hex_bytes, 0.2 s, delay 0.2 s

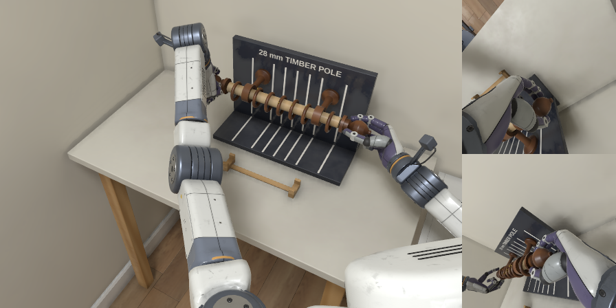R 285 686 767, -87 0 50, 49 7 87, 31, tips 15 24 124, 24 70 125, 6 70 125, -10 40 66, -21 39 59. L -62 684 961, 42 53 74, 26 -85 46, 43, tips 15 -18 125, 23 -75 126, 6 -76 126, -10 -40 66, -21 -39 59. Base. Camera 866, -1 71 70, 100 2 0

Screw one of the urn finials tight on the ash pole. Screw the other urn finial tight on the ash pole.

7F98027FA7FF7FCA09BFE80680C7F68007F480780080D8028008008008008008007F87F08105F9804807C7C8087507D67FC83F7EF80083C7E38008007E57FA8017E9800800800
